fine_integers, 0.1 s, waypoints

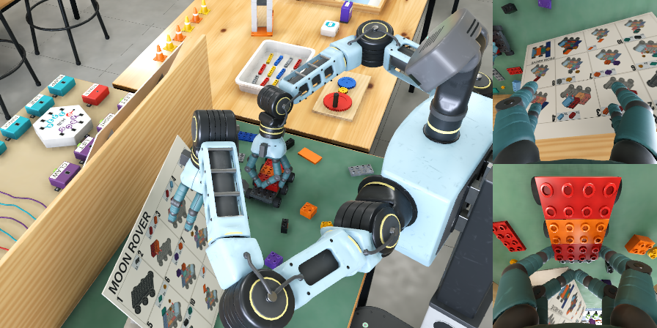R 426 72 961, -10 33 -94, -97 -24 2, 57, tips 18 -34 130, 19 39 131, -19 5 125, -19 -6 125. L 398 341 1155, 26 5 -96, -20 98 0, 105, tips 19 60 132, 19 -61 132, -19 -61 132, -19 61 132. Base. Camera -144 831 1973, 45 -55 -71, -79 -62 -3
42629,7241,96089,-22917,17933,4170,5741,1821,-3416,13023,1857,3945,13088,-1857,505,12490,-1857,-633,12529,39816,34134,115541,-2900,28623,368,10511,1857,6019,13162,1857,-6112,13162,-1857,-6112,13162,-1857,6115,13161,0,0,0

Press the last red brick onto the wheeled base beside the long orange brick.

42692,7038,96841,-22897,17966,4175,6780,1821,-4143,13033,1857,4651,13091,-1857,1521,12628,-1857,-1658,12669,42720,27467,116657,-1479,28886,201,7757,1857,4498,13092,1857,-4588,13103,-1857,-4588,13102,-1857,4591,13101,32,17,-6
